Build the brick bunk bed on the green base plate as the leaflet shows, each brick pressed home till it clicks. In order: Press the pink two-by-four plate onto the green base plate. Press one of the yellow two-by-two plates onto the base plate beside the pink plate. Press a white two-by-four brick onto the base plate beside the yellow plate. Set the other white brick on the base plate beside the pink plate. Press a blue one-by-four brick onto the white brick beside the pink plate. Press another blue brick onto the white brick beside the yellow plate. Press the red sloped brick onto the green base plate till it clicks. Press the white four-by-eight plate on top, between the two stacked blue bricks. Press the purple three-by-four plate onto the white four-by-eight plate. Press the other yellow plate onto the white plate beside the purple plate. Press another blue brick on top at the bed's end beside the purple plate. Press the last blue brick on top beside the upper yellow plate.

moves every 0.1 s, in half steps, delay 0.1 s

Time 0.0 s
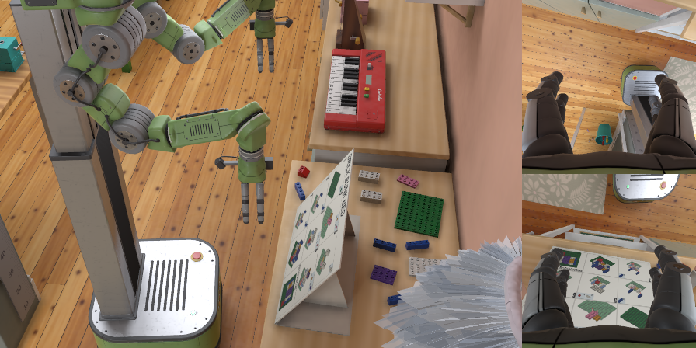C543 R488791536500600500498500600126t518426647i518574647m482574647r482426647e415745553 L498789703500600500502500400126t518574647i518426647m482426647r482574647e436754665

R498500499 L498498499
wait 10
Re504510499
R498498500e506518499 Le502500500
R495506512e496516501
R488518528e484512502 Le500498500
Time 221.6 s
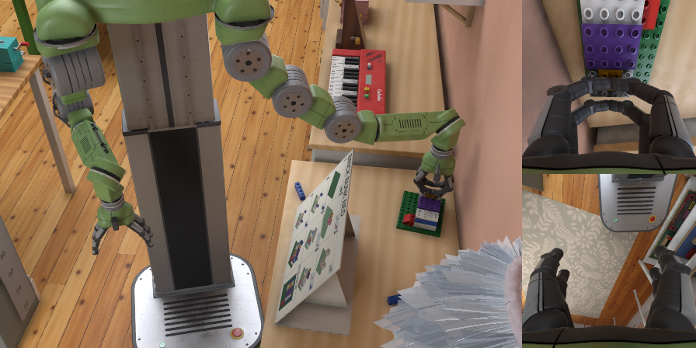C543 R398827532499600499599501517126t518426647i518574647m482574647r482426647e363760599 L622835585499600499405500531000t519507629i518496629m482495631r482505631e545759574

Lr500483488
R493502495
R493494495e469482491 L494490497e509480507
R493478495e469466491 L494474497e509464507
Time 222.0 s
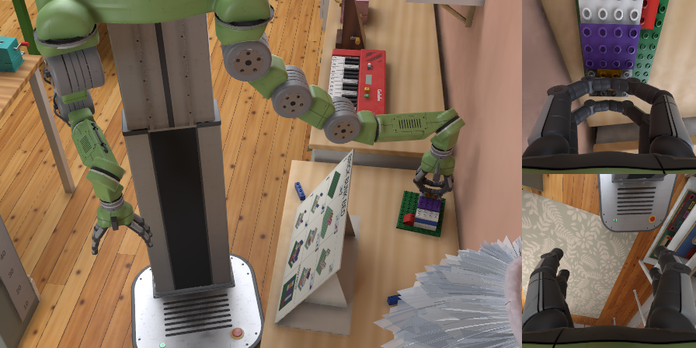C543 R398827532500600499599501516126t518426647i518574647m482574647r482426647e363759599 L621835586499600500405499531000t519507629i518496629m482495631r482505631e544759574

R493462495e467456491 L496458498i500515490e511452507
R493456495e467454491 L496450498e511450507
R493460495e467456491 L494454499e511450507
R493464495e467456491 L494458497e513448507
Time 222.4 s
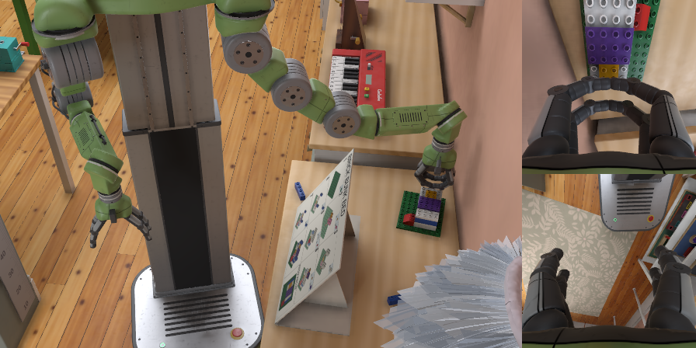C543 R398817532500600499599501516126t518426647i518574647m482574647r482426647e363750600 L621826585500600500405500531000t519507629i518496629m482495631r482505631e544751574

R493466495e467456489 L496462496e513446507
R493474495e467458489 L496470496e515446509
R493488495e467466489 L496484498t500494496i500511493m500513492r500487491e515454509
Lt500498499i500505498m500506496r500494496e515470509
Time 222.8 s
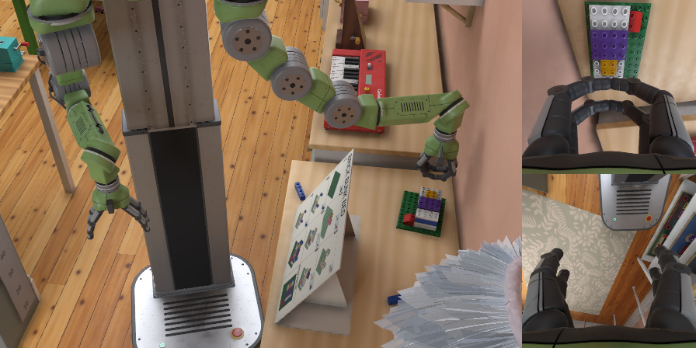C543 R398810532499600500599501516126t518426647i518574647m482574647r482426647e363743599 L621818585499600500405499531000t519507629i518496629m482495631r482505631e544743574

Lt500501500i500501500m500503498r500497498
L494498497m500502498r500498498
Li500501499
L493498495
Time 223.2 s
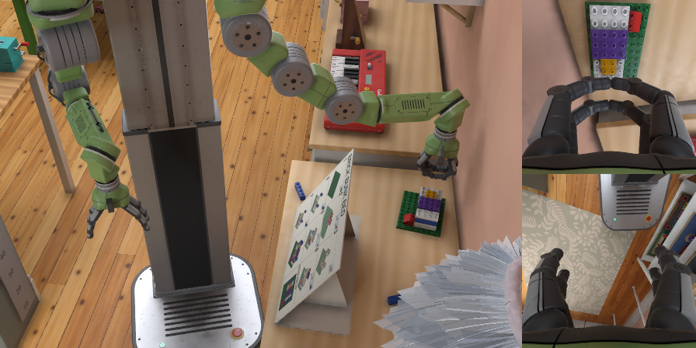C543 R398810532499600499599501516126t518426647i518574647m482574647r482426647e363743599 L621818585499600500405499531000t519509630i518496630m482494631r482506631e544743574

L488500479500504498500t500502499i500498499m500499498r500501498
L479502456500510498500t500508501i500490501m500491500r500509500
L466508425502520500500t500512501i500484501m500484500r500515500
L456512402502528500500t500511501i500484501m500485501r500515501
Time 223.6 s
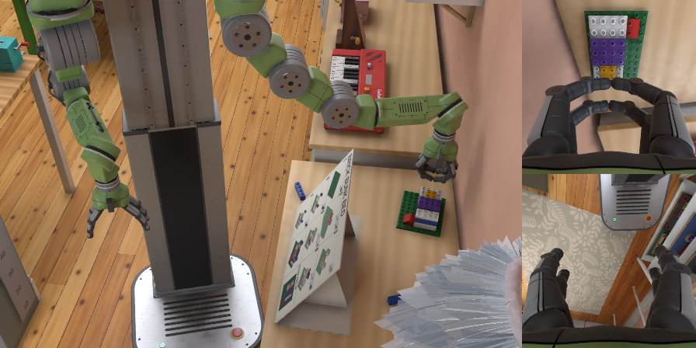C543 R398810533499600499599501516126t518426647i518574647m482574647r482426647e363743599 L619819579500600500407500536006t519513630i518491630m482490630r482510630e539748570

L451514390500534500500i500490500r500510500
L450514388500536500500t500502500m500496500r500504500
R493502495 L453514390500538500500i500499500m500499500
L453516390500542502500m500501500r500499500
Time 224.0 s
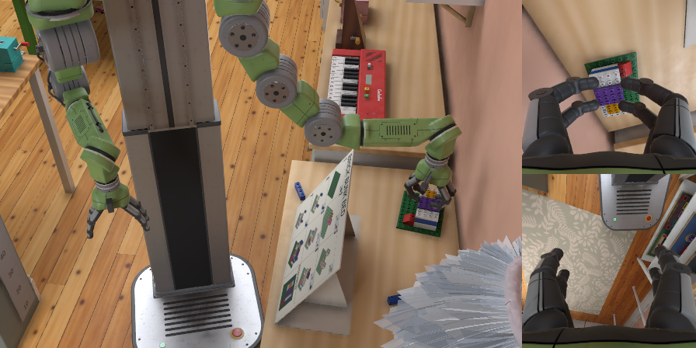C543 R398810532499600499599501516126t518426647i518574647m482574647r482426647e363743599 L607822553501600501422500562027t519522631i518479631m482478631r482522631e529754560

L453516390498544502500
L453516390498544500500t500499500
L451518390500542500500i500501500m500501500r500499500
L453518390500540500500
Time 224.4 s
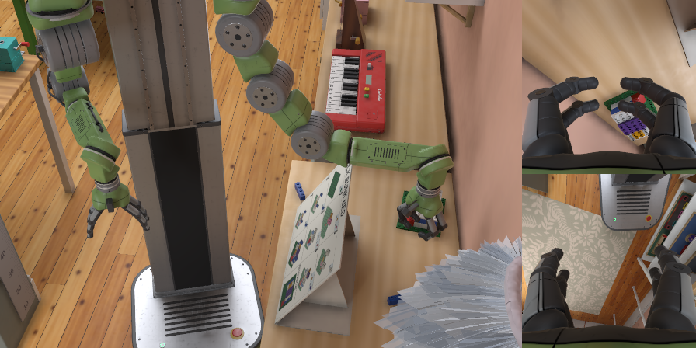C543 R398810532499600499599501516126t518426647i518574647m482574647r482426647e363743599 L598826532500600501443499582027t519521631i518479631m482479631r482521631e523756552

L453522392498538500500
L455522392498536500500
L458524400500530500500
L461528411500522500500
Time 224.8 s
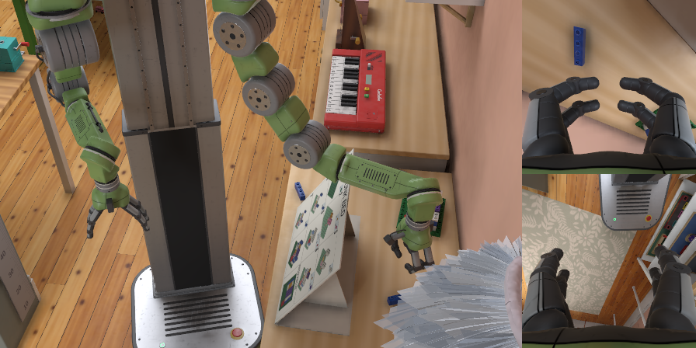C543 R398810532499600499599501516126t518426647i518574647m482574647r482426647e363743599 L587831506501600501471499596025t519521631i518479631m482479631r482521631e521755543

L471526437498514500500
L482524464
L492516485
hold
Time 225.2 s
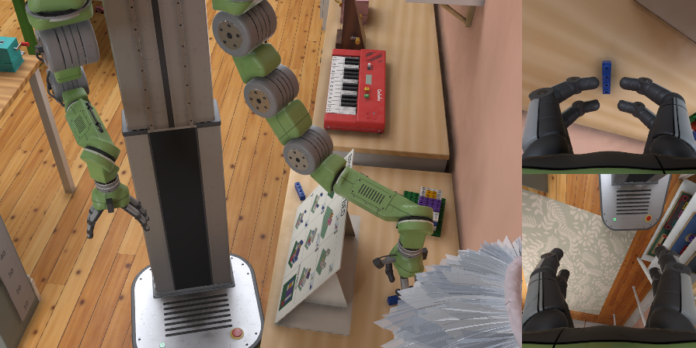C543 R398810532499600499599501516126t518426647i518574647m482574647r482426647e363742599 L583836496500600501477499597025t519521631i518479631m482479630r482521631e522754538

hold
L498502498
hold
hold
